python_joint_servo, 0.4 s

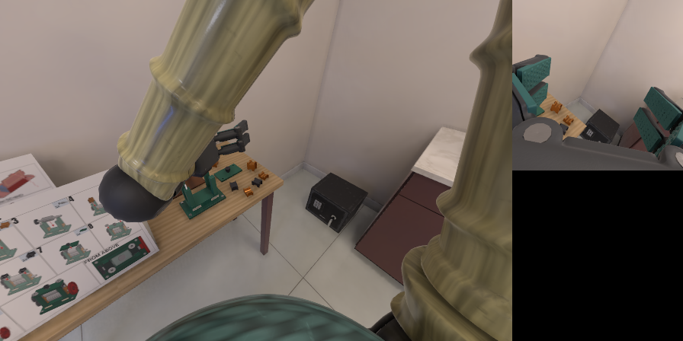R joints 159 4 60 137 83 104 135, 520 -28 1166, 82 -57 -7, -55 -82 16, 112. Torso joints 502. Camera 133 -19 1360, 74 -17 -65, -23 -97 0
arm.servo_j([2.779, 0.066, 1.043, 2.388, 1.445, 1.819, 2.349])
arm.gripper.move(0.112)
torso.move(0.502)

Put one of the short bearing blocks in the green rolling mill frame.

arm.servo_j([2.771, 0.195, 0.995, 2.431, 1.292, 1.714, 2.272])
arm.gripper.move(0.069)
